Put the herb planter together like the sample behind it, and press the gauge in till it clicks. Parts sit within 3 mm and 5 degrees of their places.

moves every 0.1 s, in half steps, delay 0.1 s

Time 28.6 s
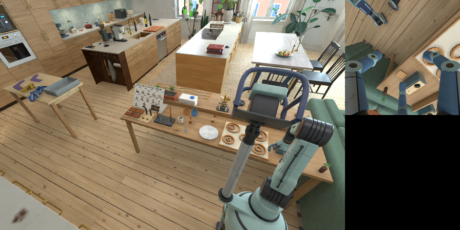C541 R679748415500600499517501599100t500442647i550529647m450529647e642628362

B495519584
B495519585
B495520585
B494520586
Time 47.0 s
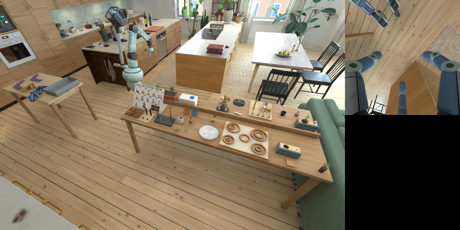C541 R401748924500600500533500595100t500442647i550529647m450529647e356628877

B556496430
B559496427
B561495423
B562495421
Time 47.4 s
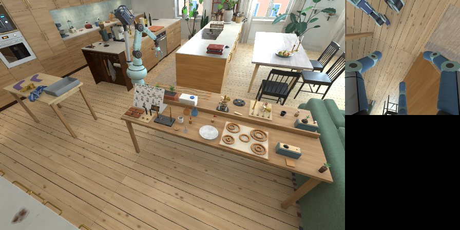C541 R431748926500600500552500585100t500442647i550529647m450529647e377628891

B565495419
B567495417
B566495418
B566495417
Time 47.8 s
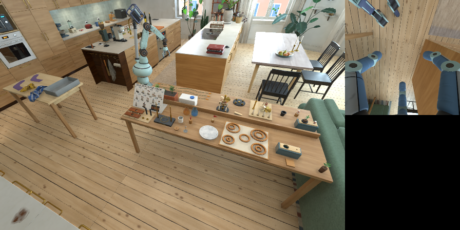C541 R470748921500600500574500568100t500442647i550529647m450529647e412628902

B566495417
B566495417
B565495419
B564495420
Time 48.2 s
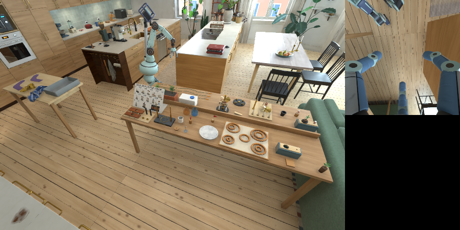C541 R502748906500600500588500547100t500442647i550529647m450529647e441628902

B562496422
B559496426
B557496429
B554497432
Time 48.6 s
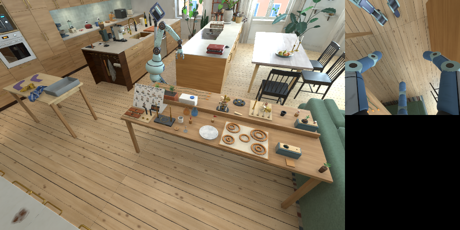C541 R525748889500600500596500528100t500442647i550529647m450529647e461628898

B550497438
B545497444
B541498448
B538499453
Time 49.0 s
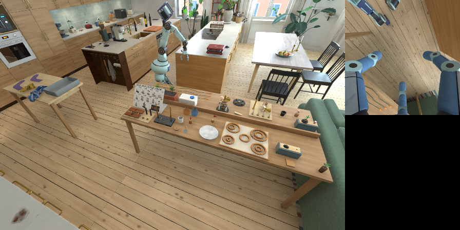C541 R544748866500600500600500507100t500442647i550529647m450529647e486628888

B533499459
B528499465
B522499472
B517500479
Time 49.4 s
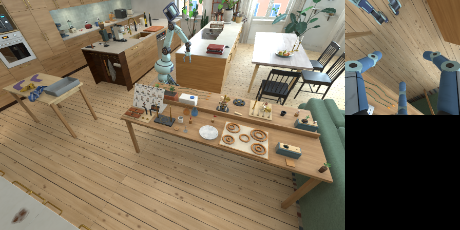C541 R553748851500600500600500495100t500442647i550529647m450529647e496628881

B512500485
B506500492
B503500497
B504500500
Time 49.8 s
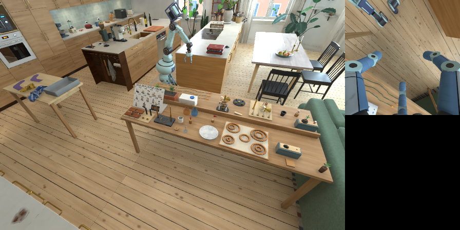C541 R555748846499600500600501491100t500442647i550529647m450529647e499628879

B508500501
B514500500
B519500500
B524500500
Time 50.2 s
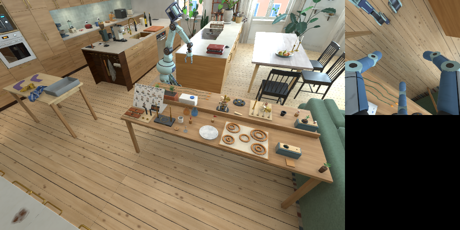C541 R558748845500600500600500491100t500442647i550529647m450529647e502628878

B528500500
B532500500
B536500500
B540500500
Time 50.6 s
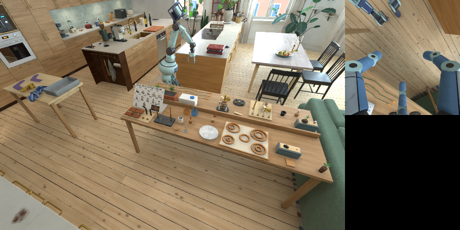C541 R569748840500600500600500491100t500442647i550529647m450529647e513628873

B545500500
B548500500
B552500500
B555500500
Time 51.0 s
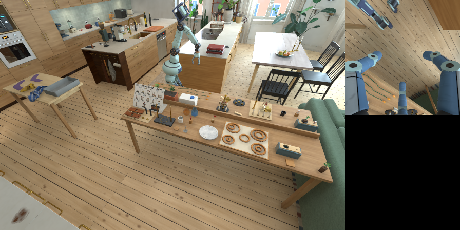C541 R589748831500600500600500491100t500442647i550529647m450529647e536628862

B559500500
B561500500
B563500500
B565500500
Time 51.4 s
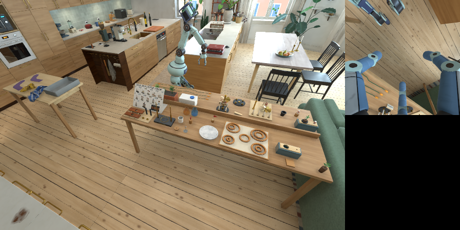C541 R613748819500600500600500491100t500442647i550529647m450529647e560628851

B568500500
B570500500
B572500500
B573500501
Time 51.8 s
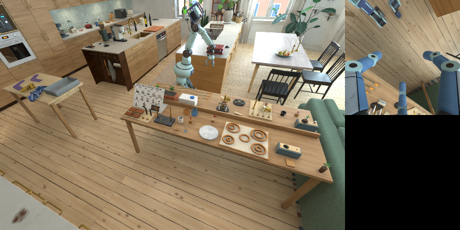C541 R636748808500600500600500491100t500442647i550529647m450529647e580628841

B573500501
B574500500
B574500500
B574500500
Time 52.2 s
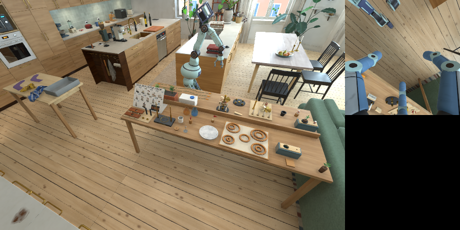C541 R666748795500600500600500491100t500442647i550529647m450529647e610628827

B574500500
B573500500
B572500500
B571500500
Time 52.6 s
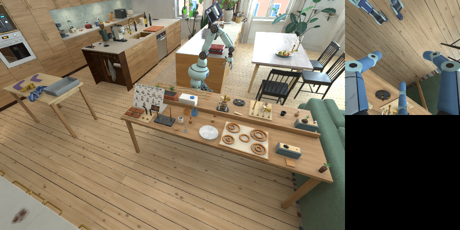C541 R695748781500600500600500491100t500442647i550529647m450529647e639628814

B569500500
B567500500
B566500500
B562500500
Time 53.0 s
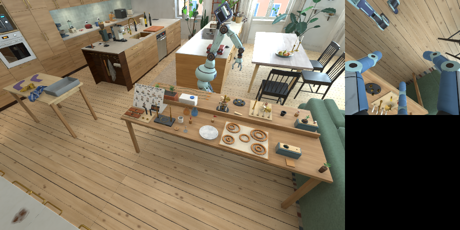C541 R726748766500600500600500491100t500442647i550529647m450529647e673628797

B559500501
B558500501
B555500500
B551500500
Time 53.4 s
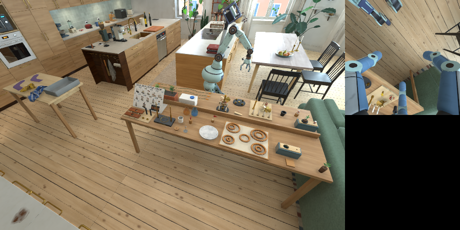C541 R747748757500600500600500491100t500442647i550529647m450529647e691628789

B546500500
B542500500
B539500500
B535500500
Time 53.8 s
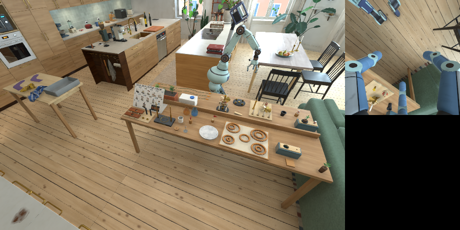C541 R767748747500600500600500491100t500442647i550529647m450529647e714628779

B530500500
B526500500
B521500500
B516500500
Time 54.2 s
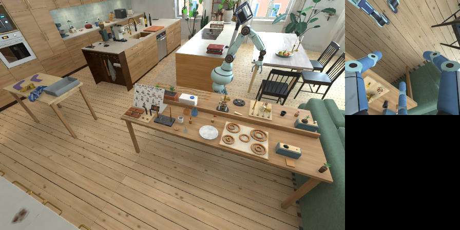C541 R778748742500600500600500491100t500442647i550529647m450529647e722628775

B511500500
B506500500
hold
hold
